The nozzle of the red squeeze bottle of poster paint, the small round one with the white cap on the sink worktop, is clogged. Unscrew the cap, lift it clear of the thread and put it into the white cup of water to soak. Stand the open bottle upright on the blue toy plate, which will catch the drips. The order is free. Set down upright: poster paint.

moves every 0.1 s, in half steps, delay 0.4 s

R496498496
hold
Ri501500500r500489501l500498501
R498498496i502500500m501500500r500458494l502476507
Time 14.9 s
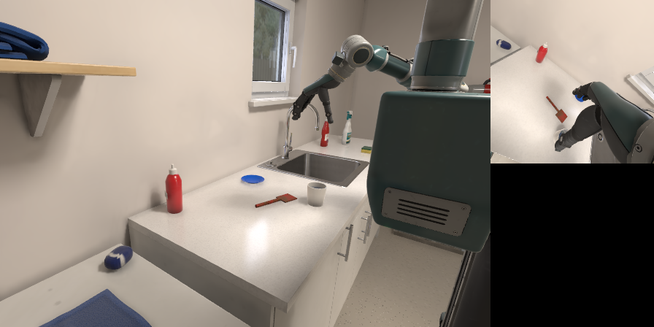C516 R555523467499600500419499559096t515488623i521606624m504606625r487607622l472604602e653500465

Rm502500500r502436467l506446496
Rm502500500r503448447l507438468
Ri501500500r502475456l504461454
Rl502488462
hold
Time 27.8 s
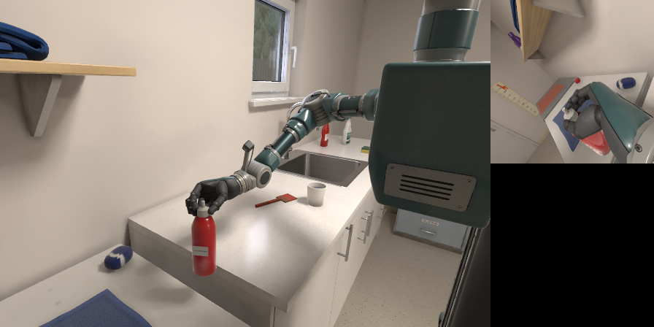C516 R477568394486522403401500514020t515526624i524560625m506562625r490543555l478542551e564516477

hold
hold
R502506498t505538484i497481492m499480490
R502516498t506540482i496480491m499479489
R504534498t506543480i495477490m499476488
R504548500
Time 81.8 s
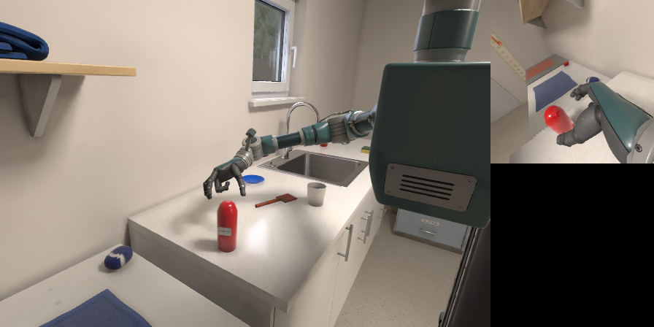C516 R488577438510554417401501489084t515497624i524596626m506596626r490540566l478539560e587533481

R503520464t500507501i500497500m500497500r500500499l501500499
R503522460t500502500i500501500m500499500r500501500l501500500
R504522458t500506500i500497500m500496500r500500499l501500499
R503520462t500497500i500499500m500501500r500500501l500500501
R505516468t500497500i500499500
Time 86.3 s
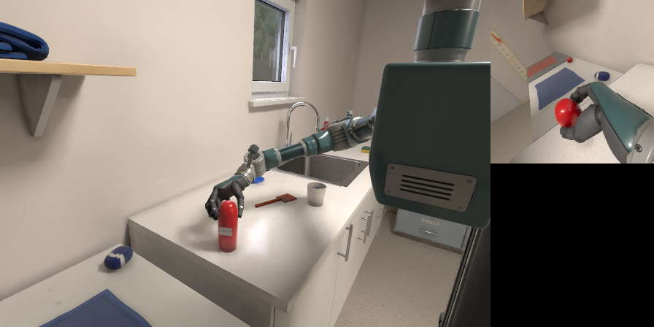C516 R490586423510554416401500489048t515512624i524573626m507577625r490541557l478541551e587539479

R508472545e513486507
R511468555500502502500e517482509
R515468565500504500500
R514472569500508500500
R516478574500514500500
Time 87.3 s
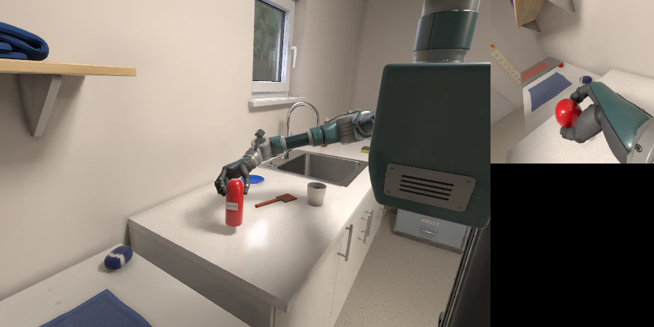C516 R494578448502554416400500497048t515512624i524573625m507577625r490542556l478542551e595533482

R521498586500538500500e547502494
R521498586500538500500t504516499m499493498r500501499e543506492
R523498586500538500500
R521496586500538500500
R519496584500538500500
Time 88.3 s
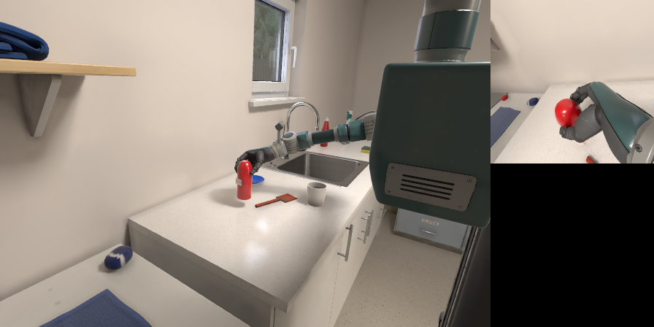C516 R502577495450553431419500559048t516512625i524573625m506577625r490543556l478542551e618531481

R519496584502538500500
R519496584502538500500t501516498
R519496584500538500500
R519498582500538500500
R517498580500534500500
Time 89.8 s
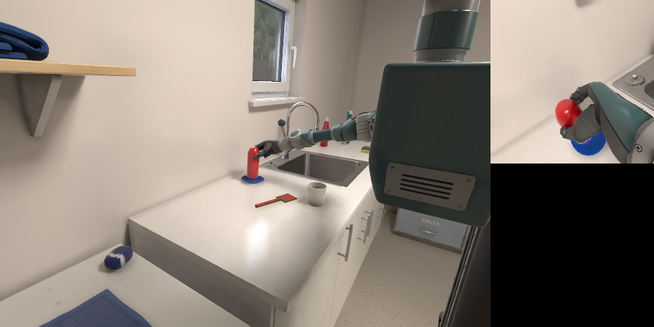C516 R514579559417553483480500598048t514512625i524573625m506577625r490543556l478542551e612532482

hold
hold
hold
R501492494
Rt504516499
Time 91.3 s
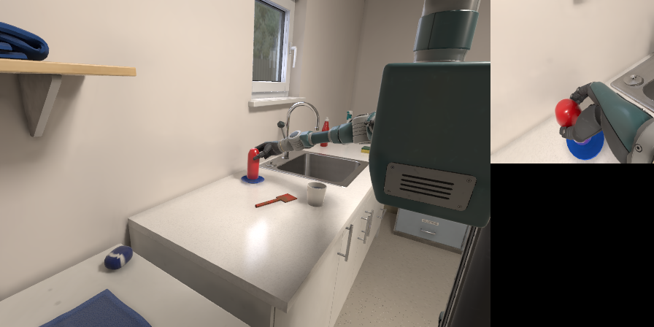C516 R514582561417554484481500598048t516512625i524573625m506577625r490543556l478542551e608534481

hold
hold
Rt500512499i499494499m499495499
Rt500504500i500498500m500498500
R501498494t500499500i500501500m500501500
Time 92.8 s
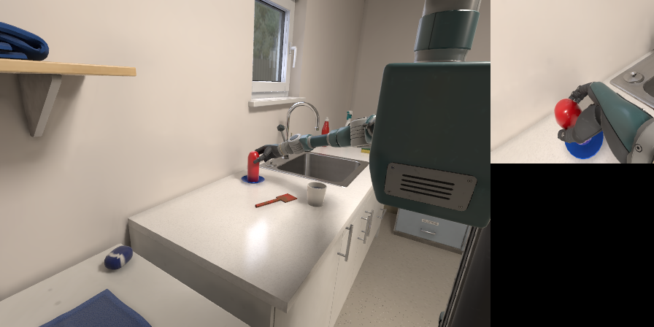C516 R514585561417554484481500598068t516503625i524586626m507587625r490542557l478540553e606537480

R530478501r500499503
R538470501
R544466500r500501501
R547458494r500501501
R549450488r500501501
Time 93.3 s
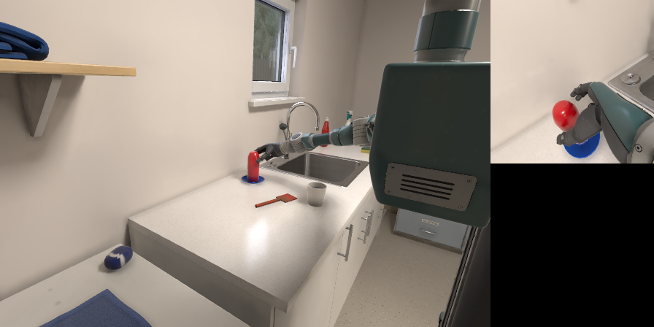C516 R517583562417554484481500598084t515497625i524596625m506596625r490539563l478539559e609536481

R550440480r500500501
R548436474500500500500r500500501
R543436471
R536444473
R524458480
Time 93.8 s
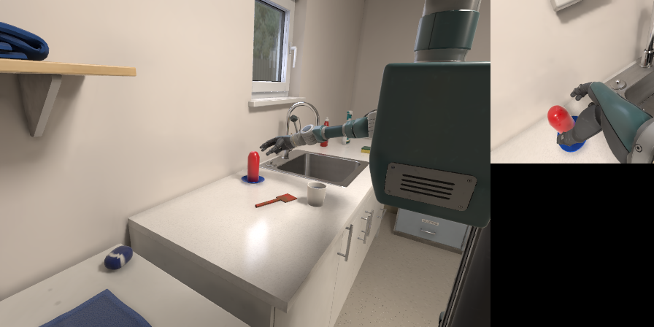C516 R529573561417554484481500598084t515497625i524596625m506596625r490540565l478539559e621529481

R515474485
hold
R502494494
hold
hold
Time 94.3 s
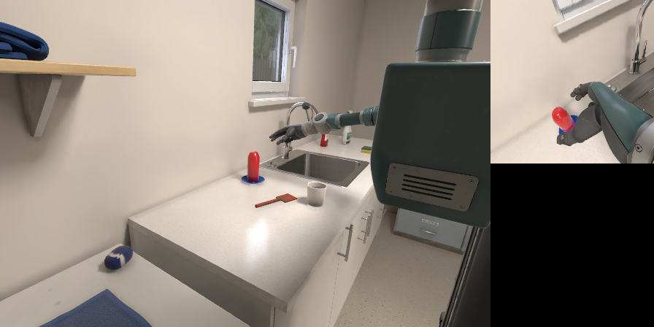C516 R538560556417554484481500598084t515497625i524596625m506596625r490540566l478539559e635518478

hold
hold
hold
hold
hold
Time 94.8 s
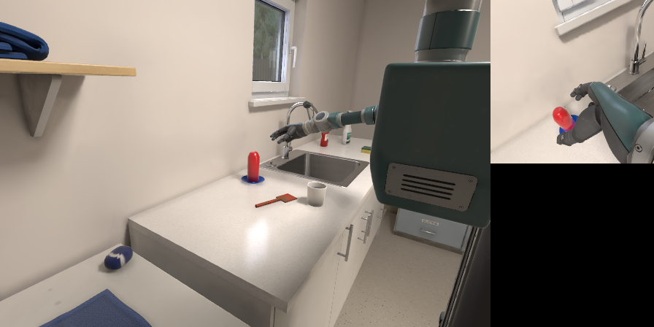C516 R539559556417554484481500598084t515497625i524596625m506596625r490540566l478539559e637517477

hold
hold
hold
hold
hold
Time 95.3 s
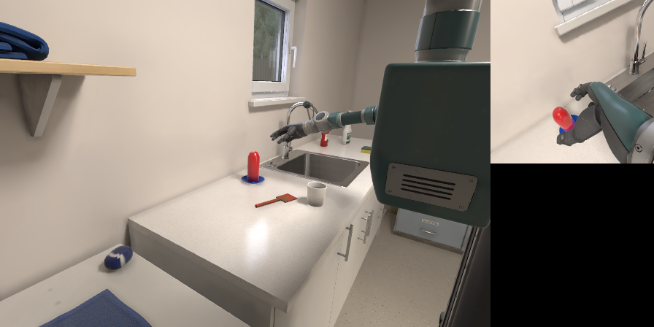C516 R539559556417554484481500598084t515497625i524596625m506596625r490540566l478539559e637517477

hold
hold
hold
hold
hold
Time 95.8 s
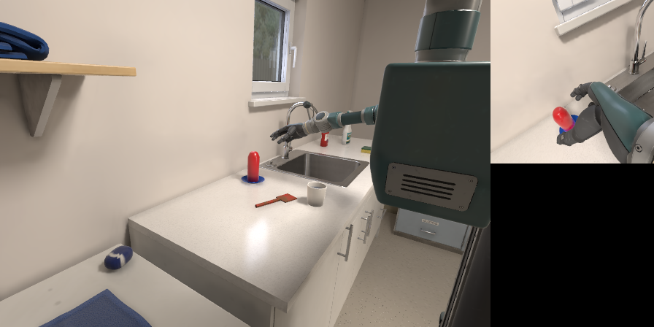C516 R539559556417554484481500598084t515497625i524596625m506596625r490540566l478539559e637517477

done
